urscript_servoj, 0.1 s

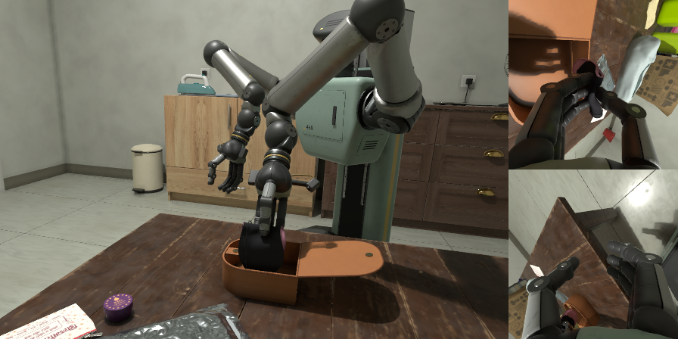R joints 124 25 -121 139 -62 -21 9, 462 -95 96, 50 9 -86, -85 -14 -51, 42, tips 0 -31 145, 23 29 147, 0 29 147, -23 29 147. L joints 129 23 -141 122 -77 -19 47, 558 324 122, 49 52 -70, 47 51 72, 5, tips 0 10 143, 23 -8 145, 0 -13 146, -23 -10 145. Torso joints 284. Camera 885 809 379, -51 -83 -23, -86 52 3
servoj([2.1655, 0.4306, -2.1124, 2.4240, -1.0789, -0.3673, 0.1597]) # right
rq_move(170) # right
set_thumb([0.000, -0.031, 0.145]) # right
set_index([0.023, 0.029, 0.147]) # right
set_middle([0.000, 0.029, 0.147]) # right
set_ring([-0.023, 0.029, 0.147]) # right
servoj([2.2459, 0.4051, -2.4634, 2.1307, -1.3465, -0.3308, 0.8237]) # left
rq_move(245) # left
set_thumb([0.000, 0.010, 0.143]) # left
set_index([0.023, -0.008, 0.145]) # left
set_middle([0.000, -0.013, 0.146]) # left
set_ring([-0.023, -0.010, 0.145]) # left
set_torso([0.284])

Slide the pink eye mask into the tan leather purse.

set_middle([0.000, 0.029, 0.146]) # right
rq_move(255) # left
set_thumb([0.000, 0.006, 0.141]) # left
set_index([0.023, -0.008, 0.144]) # left
set_middle([0.000, -0.008, 0.144]) # left
set_ring([-0.023, -0.009, 0.145]) # left
